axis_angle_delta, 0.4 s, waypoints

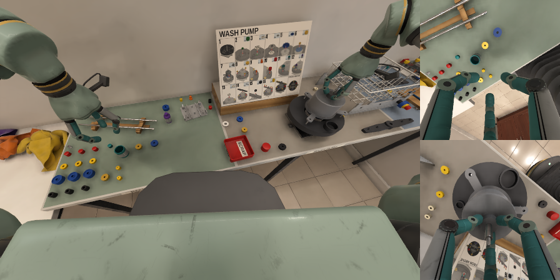R 529 -512 184, 0 0 -100, -23 97 0, 27, tips 0 -23 146, 17 11 146, -18 12 146. L 360 308 210, -1 1 -100, 5 -100 -1, 45, tips 0 31 147, 26 -15 147, -26 -15 147. Base. Camera 95 -4 557, 53 -2 -85, -4 -100 0

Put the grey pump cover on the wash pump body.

right position: -0.1 0.1 -0.6; rotation: 0.04 -1.00 -0.03 0.4; gripper: 1.2; thumb: 0.0 2.2 -1.1; index: -2.2 -1.6 -1.5; middle: 2.3 -1.9 -1.6
left position: 0.0 0.0 0.0; gripper: 4.5; index: 0.0 0.0 0.0; middle: 0.0 0.0 -0.1
base: 0.0 0.0 0.0
